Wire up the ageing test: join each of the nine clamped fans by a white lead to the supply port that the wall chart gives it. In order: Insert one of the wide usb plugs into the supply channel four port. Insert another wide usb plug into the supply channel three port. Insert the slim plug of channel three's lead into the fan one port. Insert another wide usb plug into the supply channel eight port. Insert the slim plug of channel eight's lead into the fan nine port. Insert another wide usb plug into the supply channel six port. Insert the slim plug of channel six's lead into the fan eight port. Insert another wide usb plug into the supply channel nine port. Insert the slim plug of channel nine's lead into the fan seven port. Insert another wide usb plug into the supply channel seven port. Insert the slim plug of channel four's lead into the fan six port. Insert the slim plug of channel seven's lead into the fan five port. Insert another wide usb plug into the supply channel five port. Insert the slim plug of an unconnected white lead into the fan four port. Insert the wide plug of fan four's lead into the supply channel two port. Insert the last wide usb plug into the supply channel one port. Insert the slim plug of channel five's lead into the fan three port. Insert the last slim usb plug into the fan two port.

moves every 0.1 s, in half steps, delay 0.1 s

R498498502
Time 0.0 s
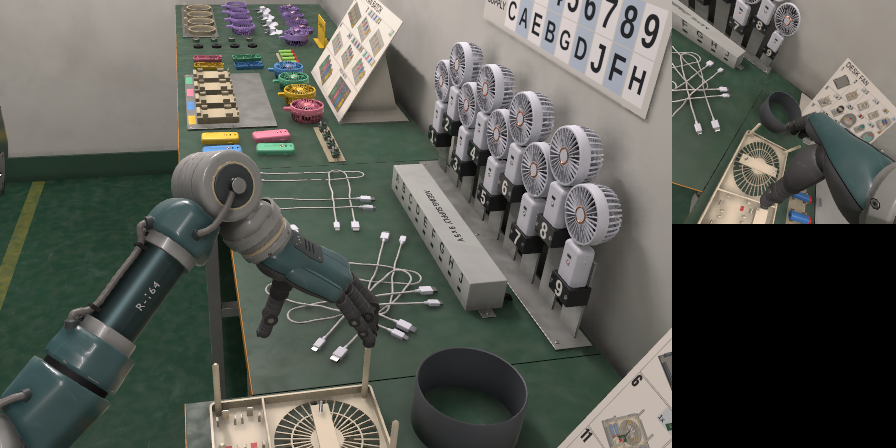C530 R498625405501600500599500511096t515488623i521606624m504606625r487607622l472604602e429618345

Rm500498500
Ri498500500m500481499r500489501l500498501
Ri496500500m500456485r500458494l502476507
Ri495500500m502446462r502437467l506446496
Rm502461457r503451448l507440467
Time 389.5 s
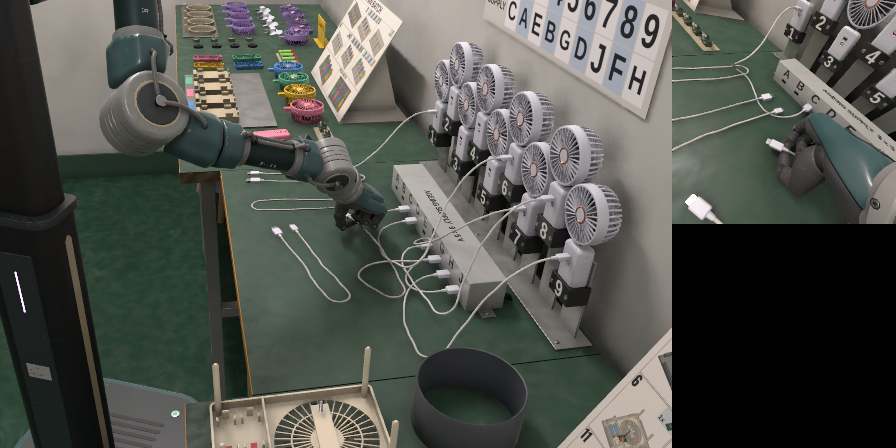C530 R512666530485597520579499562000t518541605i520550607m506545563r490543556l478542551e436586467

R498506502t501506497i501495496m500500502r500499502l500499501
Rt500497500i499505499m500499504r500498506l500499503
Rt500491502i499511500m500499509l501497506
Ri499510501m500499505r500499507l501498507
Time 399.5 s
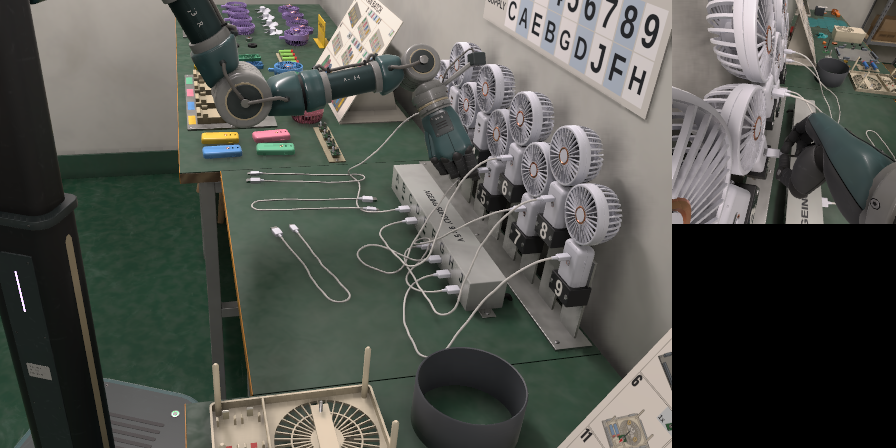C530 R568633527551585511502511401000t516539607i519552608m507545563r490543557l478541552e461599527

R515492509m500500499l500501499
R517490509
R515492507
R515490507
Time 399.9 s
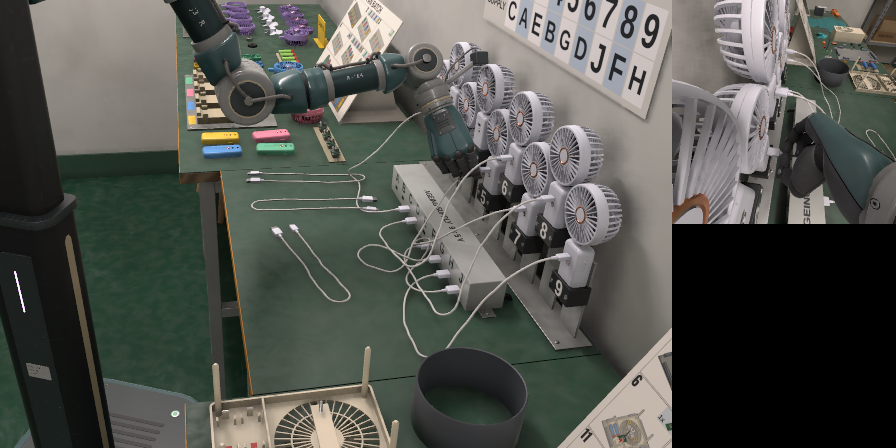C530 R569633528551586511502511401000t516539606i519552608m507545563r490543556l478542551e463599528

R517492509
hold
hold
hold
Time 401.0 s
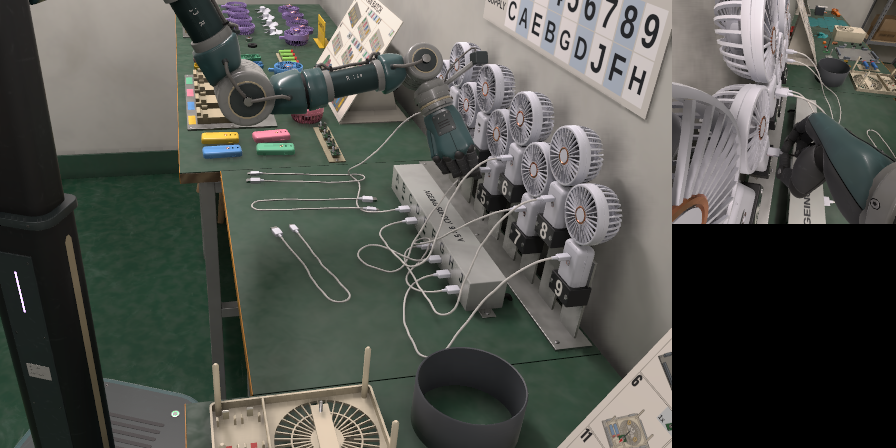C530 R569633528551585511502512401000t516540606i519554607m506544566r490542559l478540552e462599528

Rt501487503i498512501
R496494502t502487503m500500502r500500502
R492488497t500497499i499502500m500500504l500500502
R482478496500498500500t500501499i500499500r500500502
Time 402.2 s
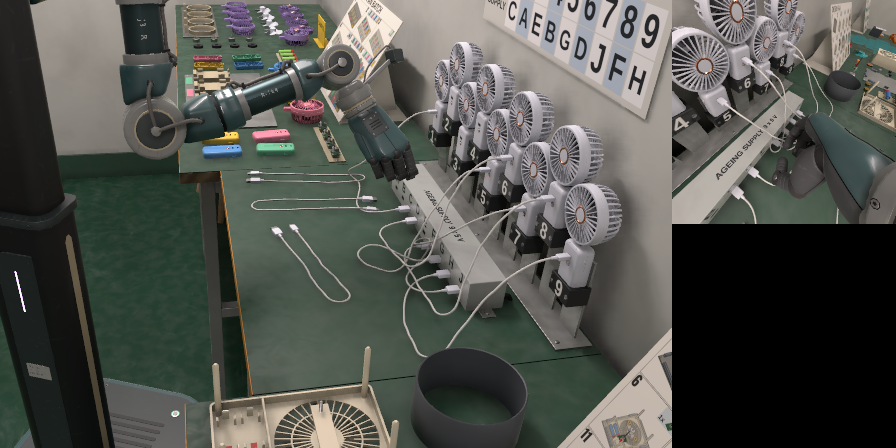C530 R530633523531591528550510414002t518534605i519559606m507543573r490540565l479539558e429606504

R403526482508438527500t499496501i499502501m500500501r500500501l500500501e457440362
R421528485513438537500t500497501i500503501e494438381
R439528491510436543500i499504502
R446528493504434545500
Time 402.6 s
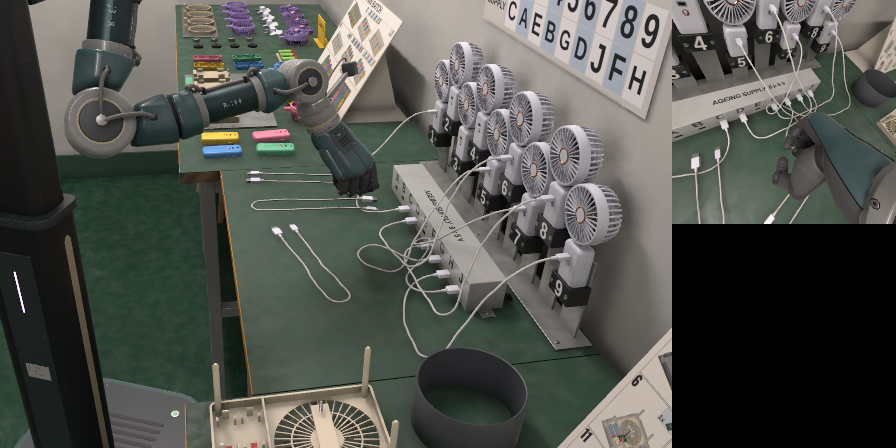C530 R509639520495592540579528445005t518532606i518561607m507543574r490540566l478539559e417595478

R444526497495430532500
R438528499489426515500
R434528498485424493500
R434524498486424471500
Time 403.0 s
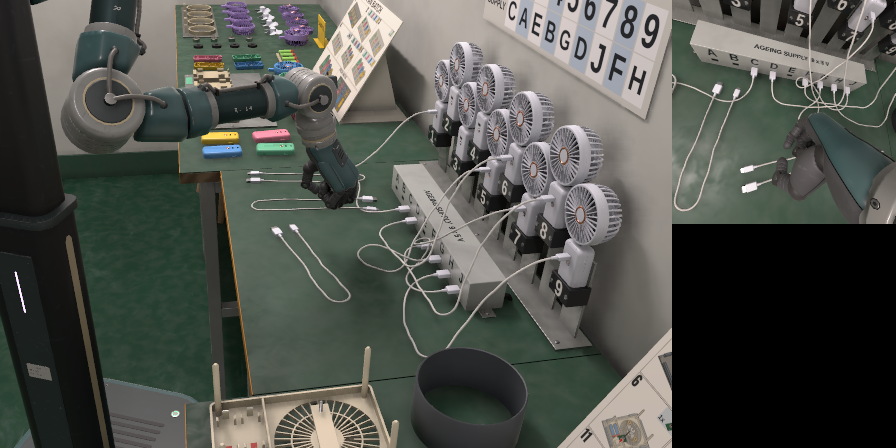C530 R496645518462590522590541489006t518531606i518562608m507543574r490540566l478539559e423585464

R436524499494428455500
R442528497500434448500e438432455
R456544496506448454500e476436456
R468564495507462468500e498466476
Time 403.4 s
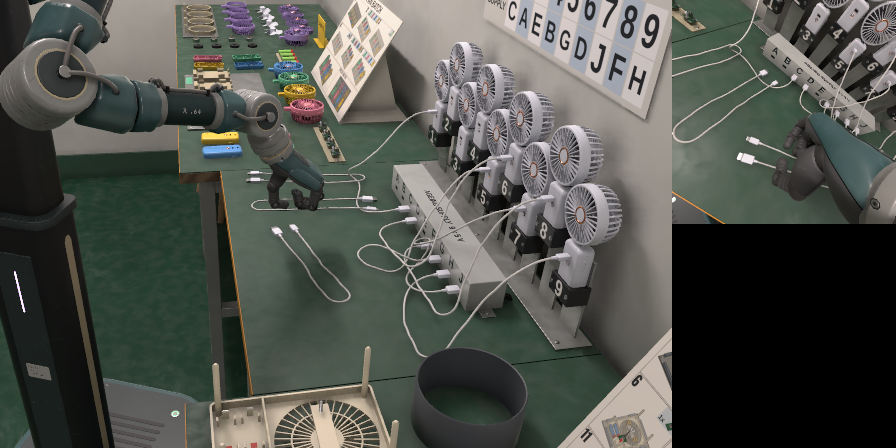C530 R484651517487599504593511536006t518531606i518562608m507543574r490540566l478539559e410573455

R484562499505480484500
R494544503
R498524504
hold
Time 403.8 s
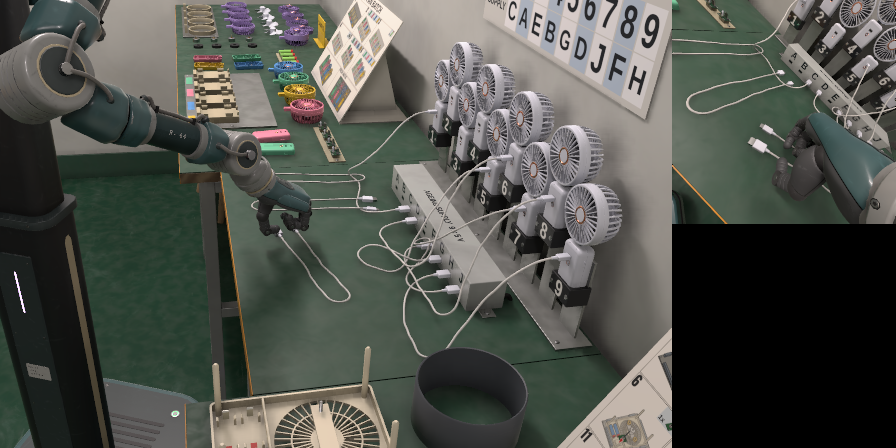C530 R481662516497600506588500547006t518531606i518562608m507543574r490540566l478539559e410571453

hold
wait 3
R500500504
hold
R500500504
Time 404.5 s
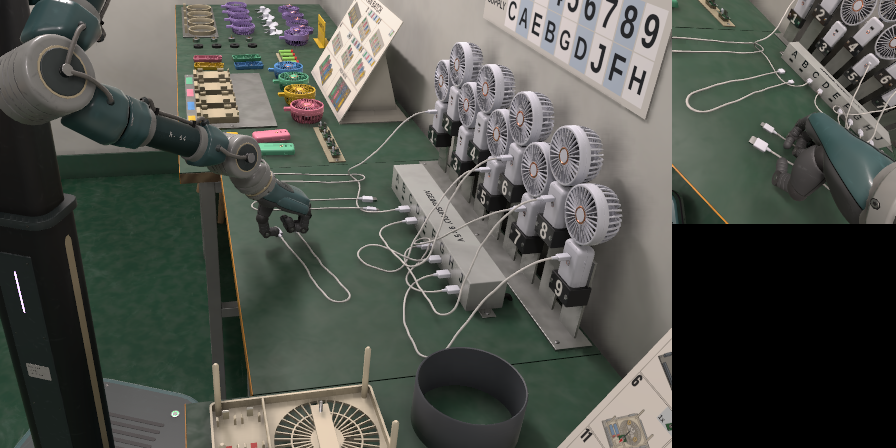C530 R481663516497600506588500547006t518531606i518562608m507543574r490540566l478539559e410571453

hold
R500498502
hold
R498500506500502500500
R493502509500506500500e489510511
R493504511500508498500e485512513
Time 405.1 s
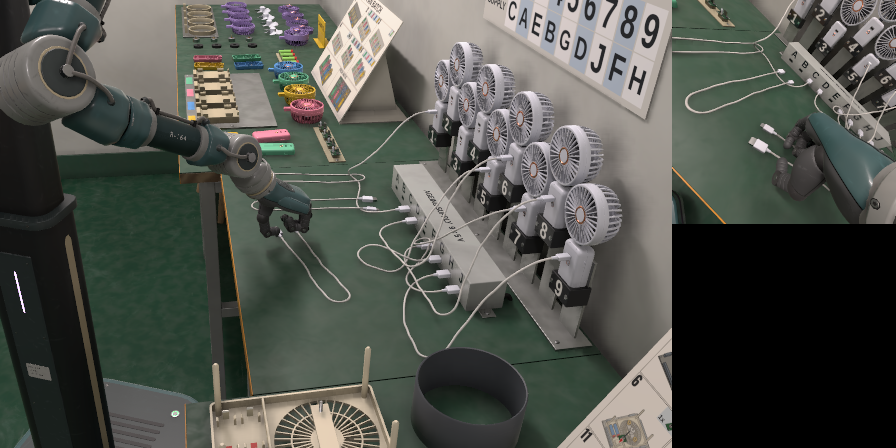C530 R481663517496600506588500547006t518531606i518562608m507543574r490540566l478539559e410572454

R493504511500510498500e487510511
R493504511500510500500e487510511
R493502509500508500500e487512513
R493502509500508500500e487510513
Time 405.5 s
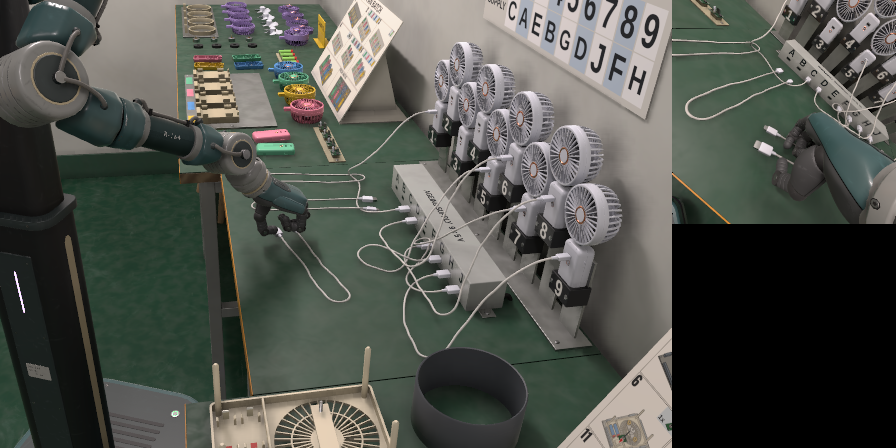C530 R480664519497600507591500541006t518531606i518562608m507543574r490540566l478539559e406574457

R493502511500508500500e489510511
R493504511500510500500e489510513
R493504509500510500500e489510511
R498504506e500506504
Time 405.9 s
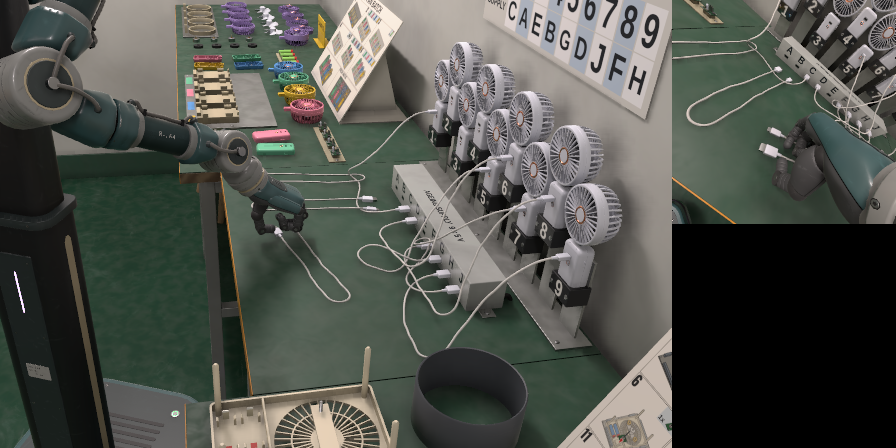C530 R479664521498600507594500535006t518531606i518562608m507543574r490540566l478539559e403576459

R502508502e512502497
R506510499e519500494
R506508499e519500494
R504508500e519498494
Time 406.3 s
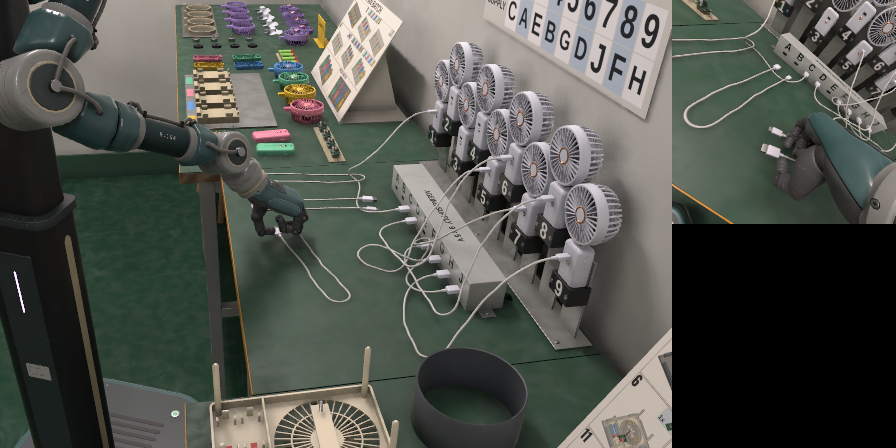C530 R479666521498600507595500532006t518531606i518562608m507543574r490540566l478539559e404577460

R502508500e519498494
R504508500e519498494
R504506500e519498494
R504506498e517498493
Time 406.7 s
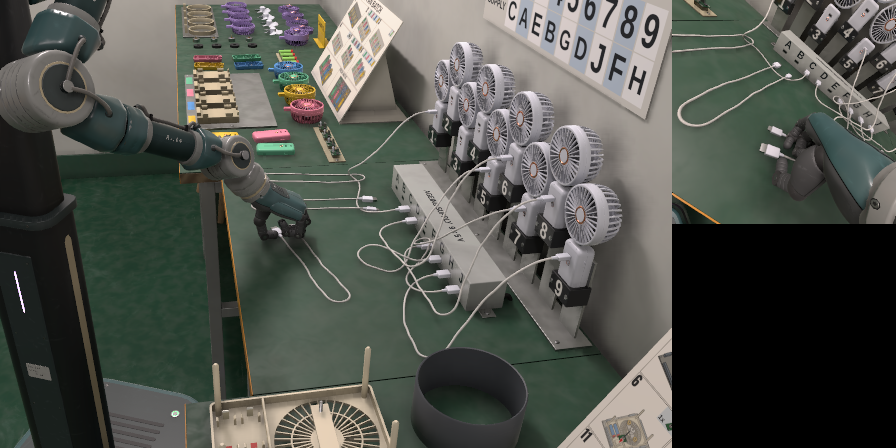C530 R480668521498600507595500532007t518531606i518562608m507543574r490540566l478539559e408577458

R504508498e516498495
R502508500e514500497
R498500502e496502502
Re492504503
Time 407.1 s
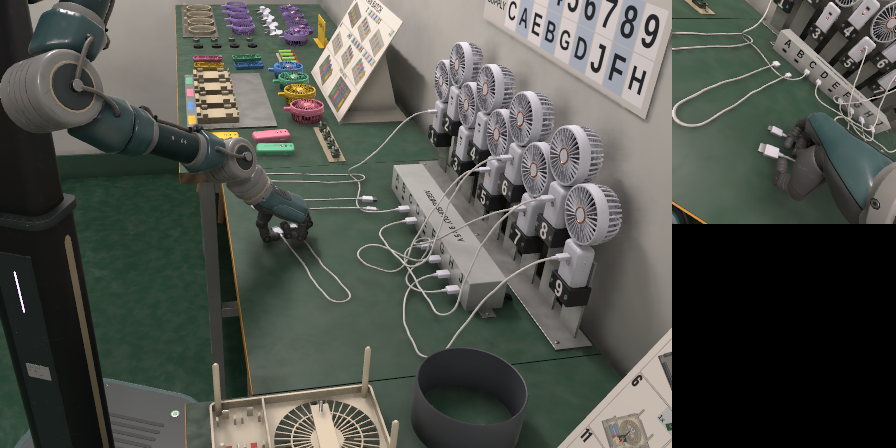C530 R481668520498600508595499533006t518532606i518561607m507543574r490540566l478539559e411576457

R498500502
Ri500501501
hold
hold
R498502502
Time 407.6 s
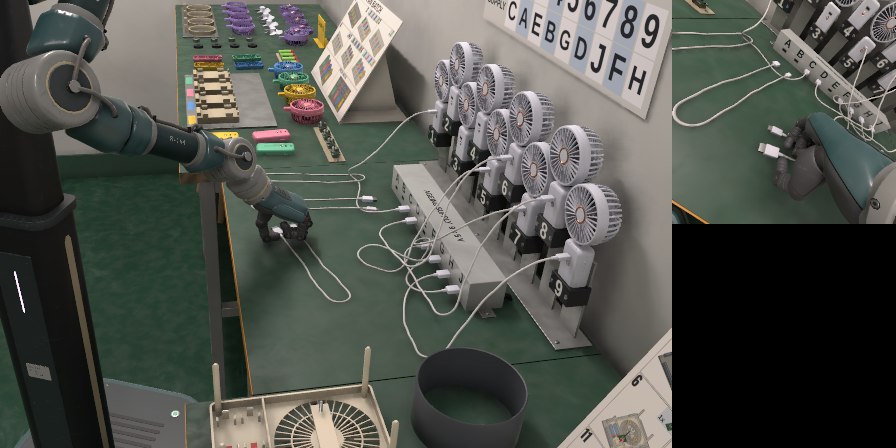C530 R481668520498600507595499532006t518531606i518562608m507543574r490540566l478539559e409577458

R498504502t500503500i500498500e508500497
Rt499505500i500495500e510498497
hold
R496504502498500500500t500503500i501495500
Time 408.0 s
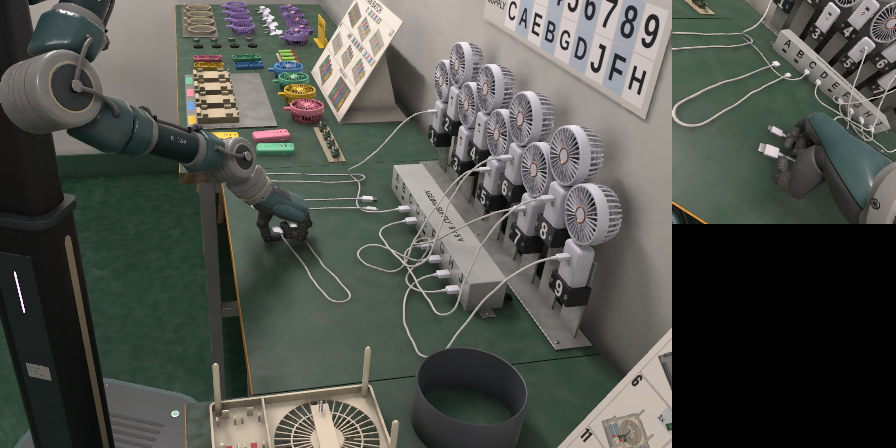C530 R481668520498600508595499532002t517535606i518560608m507543574r490540566l478539559e410577457

R496504502i500495500
hold
Rt500502500i500495500
Rt500502500i501495500
Rt500502500i501495500
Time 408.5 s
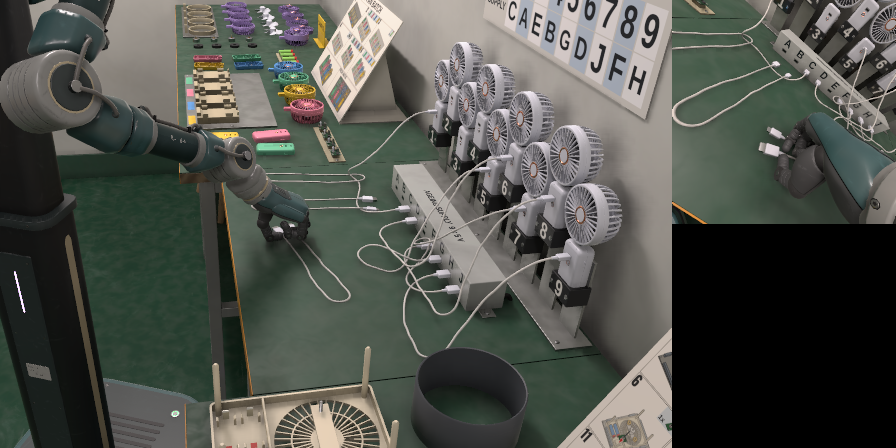C530 R481668520499600507595499532000t517537606i519556608m507543574r490540566l478539559e410577458

Rt500499500i501495499
Rt501504498i501496498
Rm500500499r500500499l501500499
Rm500500498r500500498
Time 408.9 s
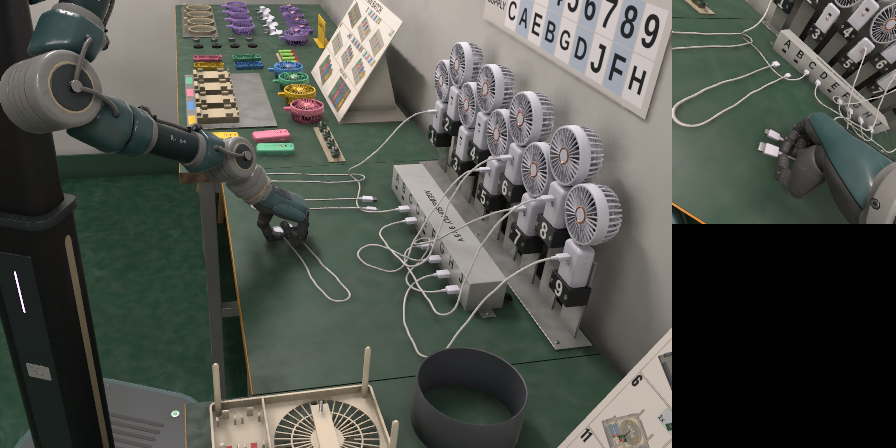C530 R481668520499600507595499532000t518538606i519553608m507543574r490540566l478539559e410577458

R496496502t500504498l500500498
R496488502i500496498
R498482502m500500499l500500499
R500478504r500501499
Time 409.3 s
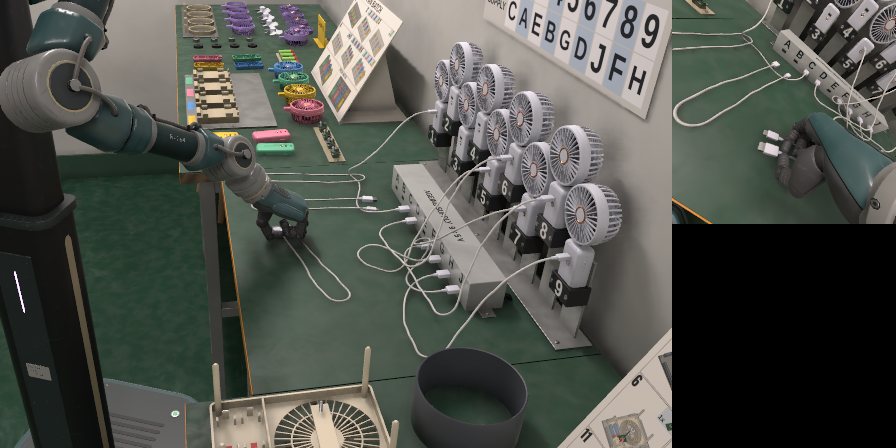C530 R481667520498600507595499532000t518539606i519553608m507543572r490540564l479540557e409576457

R500474504m500500499
R500476502m500500499r500500499l500500499
R500484502r500500499
Rm500500499
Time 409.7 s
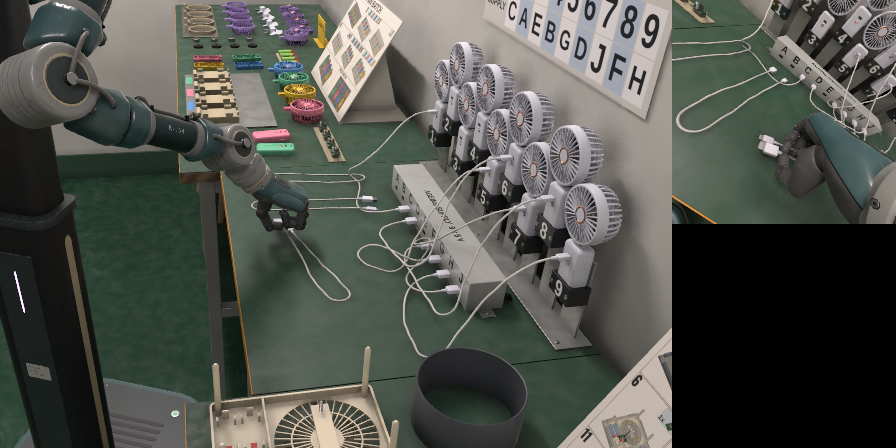C530 R481662520498600507595499532000t518539606i519553608m507543571r490541563l479540557e410573455

hold
hold
R510500503499512510500
R524500502496528520500e546516504
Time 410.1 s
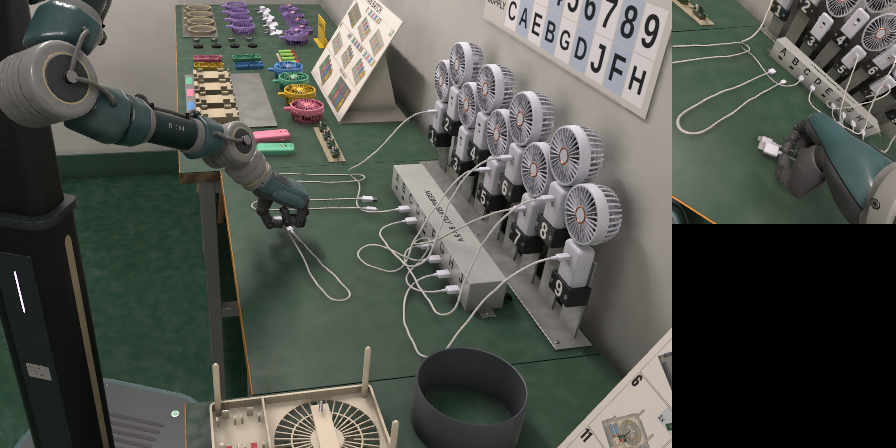C530 R481662520497600507595500532000t518539606i519553608m507543570r490541562l478540556e410573455

R542498504495544534500e569528512
R554498501496558544500e582538525
R562498501500566542500e577544537
R564498499503570534500e573534536
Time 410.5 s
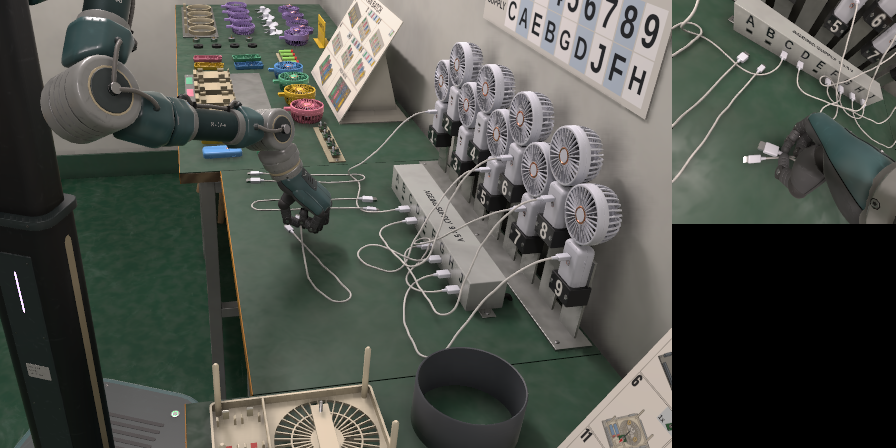C530 R490662520474596510596526497000t518539606i519553608m507543570r490541562l478540556e422579458

R564496499504572520500e559528535
R566496498504572504500e533536543
R564498499499570490500e512544551
R560498501492568479500e512542553
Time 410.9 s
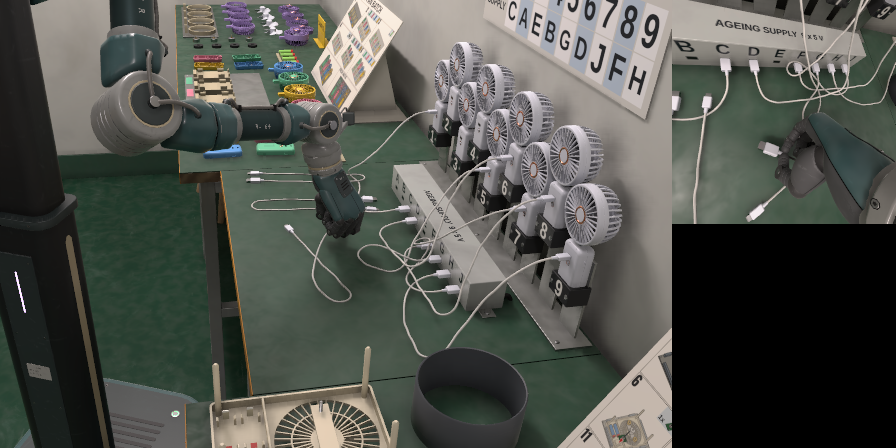C530 R505661520474592529578538450000t517539606i519553608m507543570r490541562l478540556e433586466

R558496503484564475500m500500501e517542562
R560496505478560474500r500500501l501500501e524544574
R560498507474558476500e537544587
R559500509472558480500e550538595
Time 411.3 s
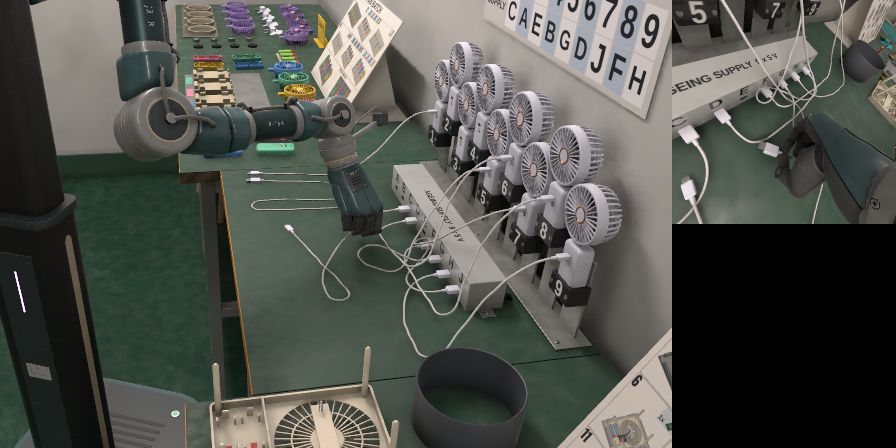C530 R519660520503597523551518416000t517539606i519553608m507543571r490541563l479540557e436595479

R559506509471558484500e564528602
R560512507475552488500
R544516504485536493500
R526516500494522498500
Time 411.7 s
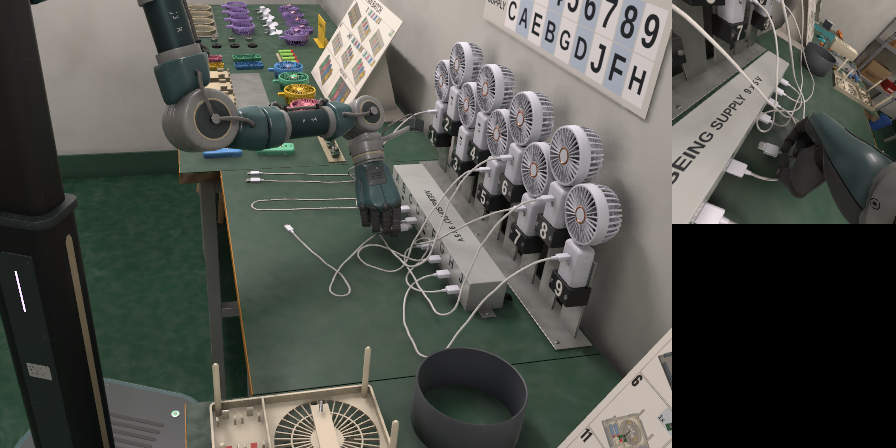C530 R533662521518598501515498401000t517539606i519553608m507543571r490541563l479540557e448601499

R508510499
Rr500500499
Rm500500499l500500499
R498500500
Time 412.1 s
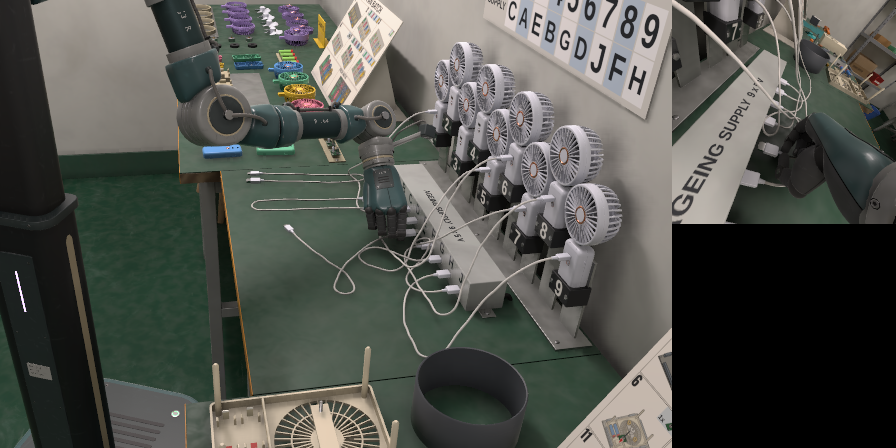C530 R535664521518598498508497400000t517539606i519553608m507543571r490541563l479540557e453601505

hold
hold
R500498498502502502500
R502496496504504504500
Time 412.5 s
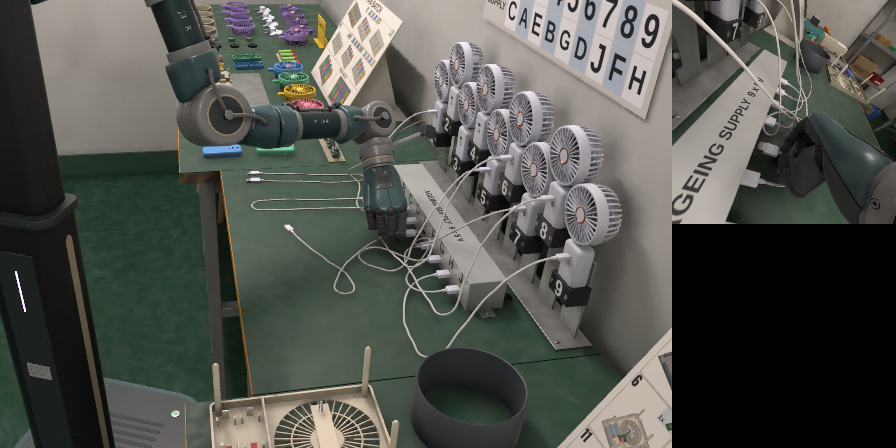C530 R535664521518598498508497400000t517539606i519553608m507543570r490541562l479540556e453601505

R504496498
R504498500
R504498500
R504498502
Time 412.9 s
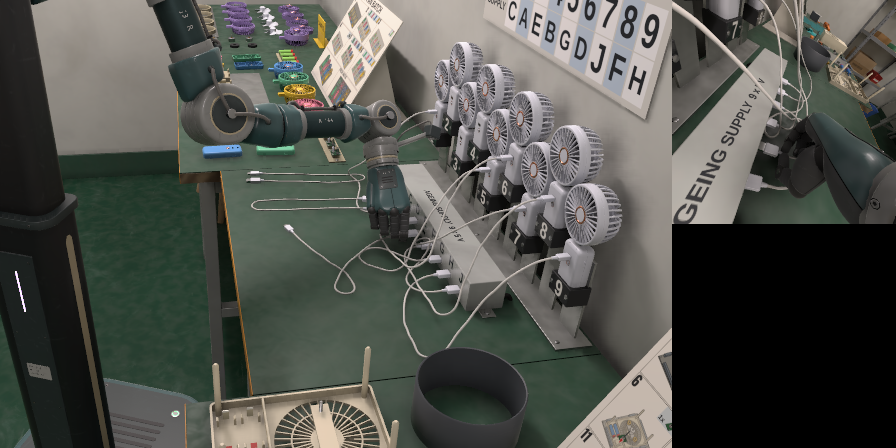C530 R536664520516599500507498400000t517539606i519553608m507543570r490541562l479540556e454601506

R504498502
R504498502
hold
R502498502
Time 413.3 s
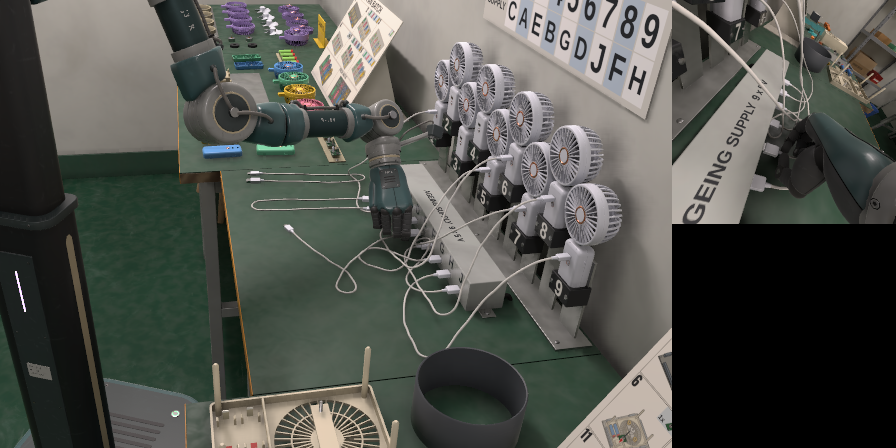C530 R537664521516599500507498400000t517539606i519553608m507543570r490541562l479540556e455601506

R506498502
R508498503
hold
hold
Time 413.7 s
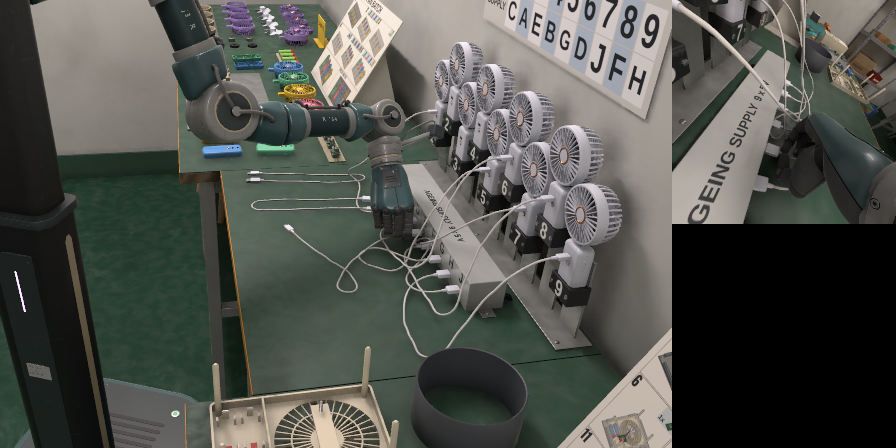C530 R538664521516599499507498400000t517539606i519553608m507543570r490541562l479540556e456600507

hold
R506498502t502504498i501495498
R509496507t502505497i501495497
R513494509t502506497i501494497
R515494509i501493496
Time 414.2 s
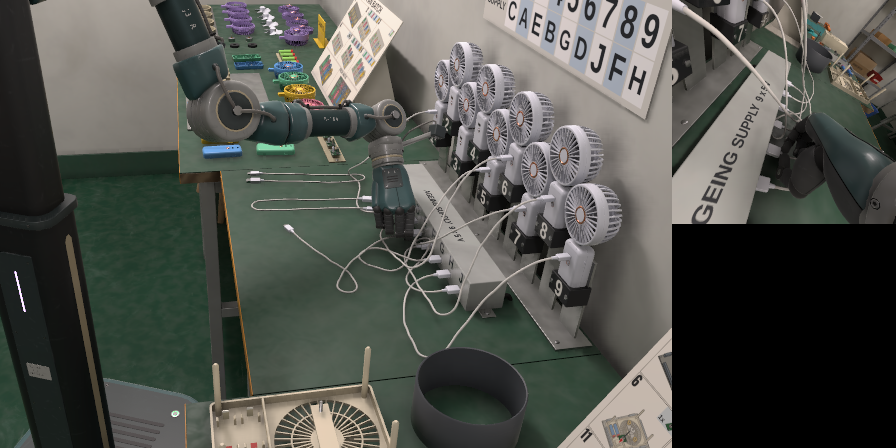C530 R538664521516599499507498400000t516539606i519553608m507543570r490541562l479540556e456600508

R517494509t502507496r500500499
R517494507t503508496i502492495
R519494508
R519496508
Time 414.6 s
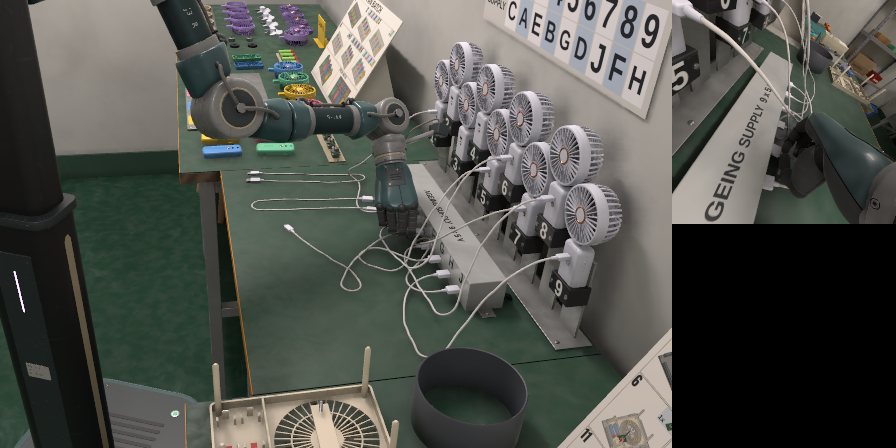C530 R540664522516599499506498400000t516539606i519553608m507543570r490541562l479540556e458600509

R521496512
R523496512t501509495i499489494m500500499l500500499
R525494514
R525494512t502510494i500488493r500501499
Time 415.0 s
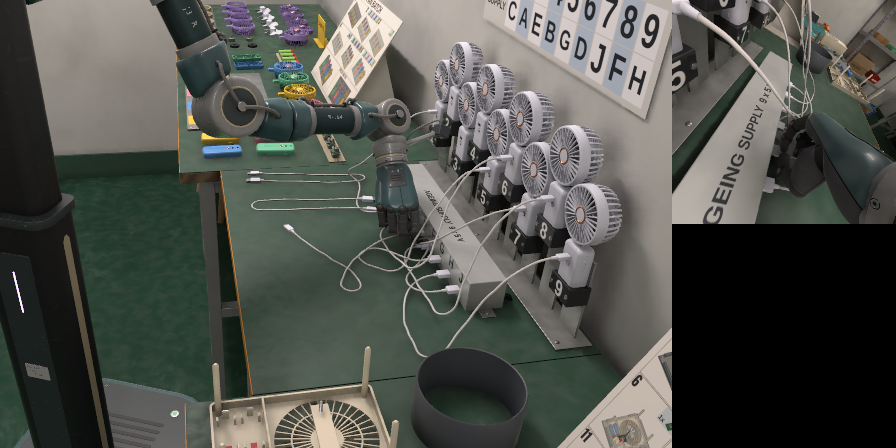C530 R540664522515599499506498400000t517540606i522554609m507543570r490541562l479540556e459599510

R525494512
Rt503511494i502487492m500501499l500501499
hold
Rt504511493i503486491r499500499
Rt504512492i503485490m500500499
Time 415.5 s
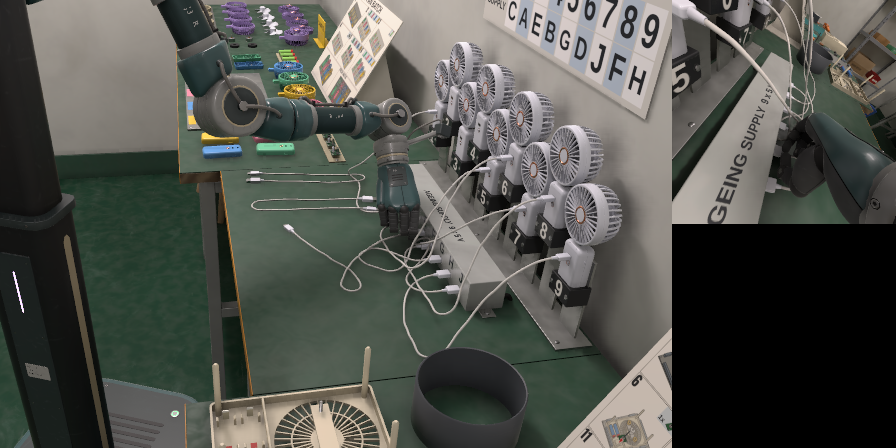C530 R540664522516599499506498400000t515541606i519555609m507544568r490541561l478540555e459599510

R500500504t504510494i503487492
R499496506t503501499i501496496m499500502r500500502l500500502
R499496508t502492500i499507499m499499505l500500503
Rt502488502i499510499l501499505
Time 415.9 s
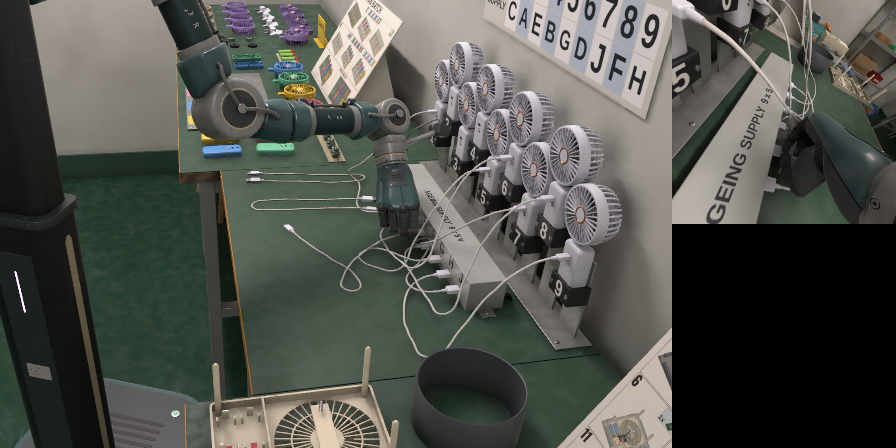C530 R540664522516599499507498400000t516541605i519556608m506544569r490541561l478540556e458600509

R499494506t502486503i499510500m500499504r500500502
Rt502489502i499507500m500500502r500500502l501499502
R496494500t502493500r500500502
R492486499i500499500m500501501r500500502
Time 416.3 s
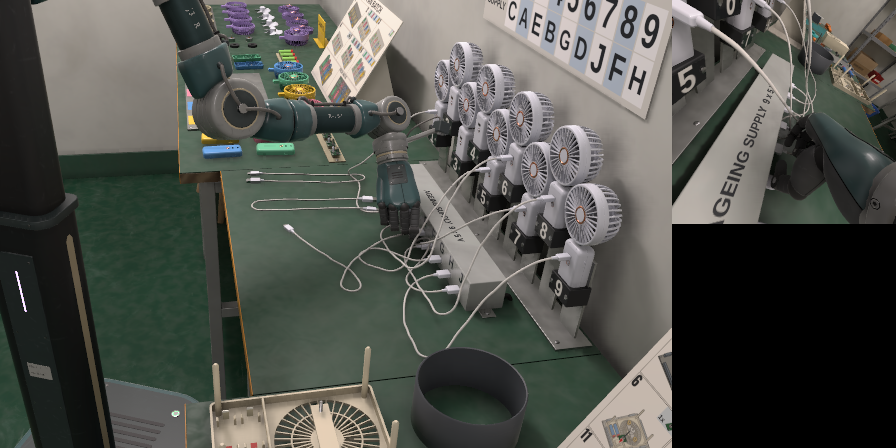C530 R541663523517599500507499400013t518527607i517567607m506543574r490541564l479539560e458600509

R476474500t500500499
R452460502t499504499r500499501
R434460523500502498500t499504500r500499501
R427472556501504494500
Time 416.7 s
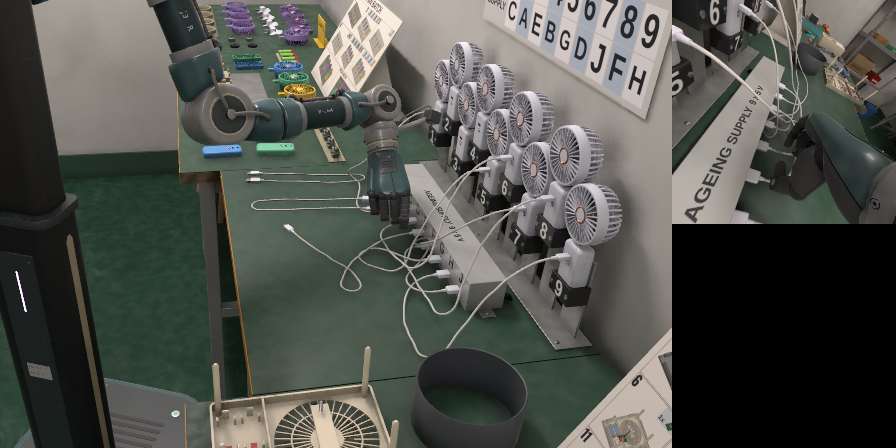C530 R534657524517599500507498400013t518527606i518566607m506544574r490541566l479539560e454601506

R434488587501506492500t500503500i501496500e469516538
R447502604503506492500t500503500i500496500e481514557
R462516597502504494500t499500500i500499500e489510561
R469532578502504494500t500505498i500495498m500500498r500500499l500500499e491506555
